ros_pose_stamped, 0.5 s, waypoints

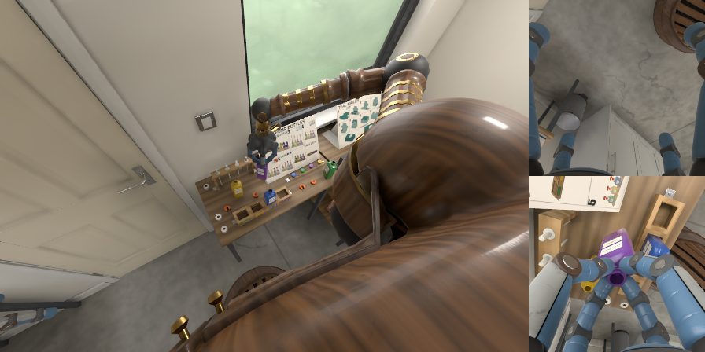R 552 -349 1067, 1 0 -100, -84 54 -1, 18, tips 0 -18 178, 18 0 179, 0 20 178, -20 0 179. L 365 515 1193, 0 0 -100, 0 -100 0, 195, tips 0 110 179, 110 0 179, 0 -110 179, -110 0 179. Base. Head -35 55. Camera 94 -40 1732, 47 -33 -82, -57 -82 0
right_pose: {position: {x: 0.5521, y: -0.3488, z: 1.0673}, orientation: {x: -0.480, y: 0.877, z: -0.002, w: 0.006}}
right_gripper: {position: 0.0184}
right_thumb: {thumb_x: 0.0000, thumb_y: -0.0182, thumb_z: 0.1784}
right_index: {index_x: 0.0181, index_y: -0.0002, index_z: 0.1793}
right_middle: {middle_x: 0.0004, middle_y: 0.0199, middle_z: 0.1784}
right_ring: {ring_x: -0.0197, ring_y: 0.0002, ring_z: 0.1790}
left_pose: {position: {x: 0.3653, y: 0.5150, z: 1.1933}, orientation: {x: 1.000, y: 0.000, z: -0.001, w: 0.002}}
left_gripper: {position: 0.1954}
left_thumb: {thumb_x: 0.0000, thumb_y: 0.1098, thumb_z: 0.1788}
left_index: {index_x: 0.1098, index_y: 0.0000, index_z: 0.1788}
left_middle: {middle_x: 0.0000, middle_y: -0.1098, middle_z: 0.1788}
left_ring: {ring_x: -0.1098, ring_y: 0.0000, ring_z: 0.1788}
base: {forward: 0.0000, left: 0.0000, turn_left: 0.000}
head: {pan: -0.607, tilt: 0.963}

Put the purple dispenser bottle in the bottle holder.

right_pose: {position: {x: 0.4509, y: -0.4031, z: 1.0458}, orientation: {x: -0.763, y: 0.646, z: 0.003, w: 0.004}}
right_gripper: {position: 0.0034}
right_thumb: {thumb_x: 0.0000, thumb_y: -0.0105, thumb_z: 0.1744}
right_index: {index_x: 0.0052, index_y: 0.0000, index_z: 0.1729}
right_middle: {middle_x: 0.0000, middle_y: 0.0091, middle_z: 0.1728}
right_ring: {ring_x: -0.0074, ring_y: -0.0002, ring_z: 0.1724}
left_pose: {position: {x: 0.3655, y: 0.5146, z: 1.1939}, orientation: {x: 1.000, y: 0.000, z: 0.000, w: 0.001}}
base: {forward: 0.0001, left: 0.0000, turn_left: 0.001}
